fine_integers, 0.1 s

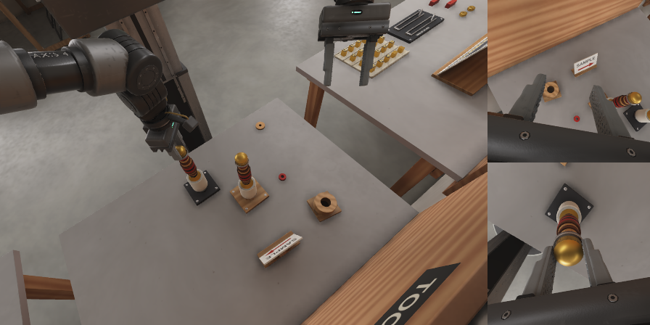R 359 -111 249, 0 0 -100, 76 -65 0, 33. L 580 221 435, 53 -47 -71, -67 -74 0, 55. Base. Camera 788 -123 756, -48 22 -85, 57 81 -11
35899,-11054,24916,-28483,-13180,4,3311,58013,22119,43515,25015,-9574,10309,5517,0,0,0

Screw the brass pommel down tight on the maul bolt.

35855,-11079,24903,-30915,-5408,-4,0,58004,22098,43507,25017,-9574,10310,5517,-1,1,0
